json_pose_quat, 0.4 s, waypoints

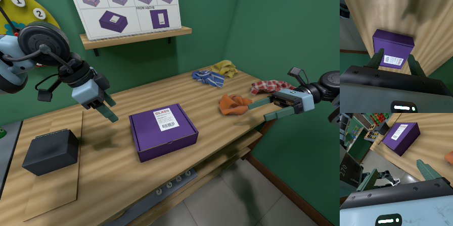R 556 -311 944, -6 90 -43, 91 -13 -40, 105. L 524 181 976, 13 -28 -95, 93 37 2, 66. Base. Head 0 43. Camera 218 0 1250, 73 0 -68, 0 -100 0
{"right": {"position": [0.556, -0.311, 0.944], "rotation": [0.462, -0.702, -0.473, -0.265], "gripper": 0.105}, "left": {"position": [0.524, 0.181, 0.976], "rotation": [0.135, 0.556, 0.816, -0.078], "gripper": 0.066}, "base": [0.000, 0.000, 0.000], "head": [0.001, 0.752]}

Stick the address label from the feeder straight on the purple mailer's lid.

{"right": {"position": [0.556, -0.311, 0.943]}, "left": {"position": [0.515, 0.198, 0.984], "rotation": [0.132, 0.556, 0.817, -0.079]}, "head": [-0.002, 0.751]}
